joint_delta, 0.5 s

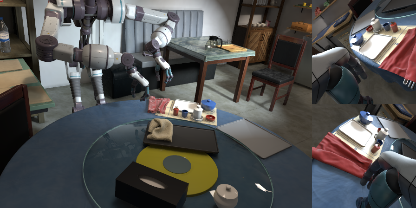R joints 92 23 -89 98 58 -60 29, 667 125 90, -10 -11 -99, 63 76 -15, 31, tips 22 33 153, 30 84 155, 6 84 155. L joints 33 83 -40 137 22 -74 90, 494 407 108, 2 5 -100, -90 -44 -4, 45, tips 22 -26 153, 30 -91 154, 6 -90 154. Torso joints 482. Base. Camera 2048 -608 794, -76 48 -43, 49 86 9

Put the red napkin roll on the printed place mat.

R499500500499500501500501t500500500i500500500m500501500 L537505431479449594272501t500501501i500501501m500500500 B500500500
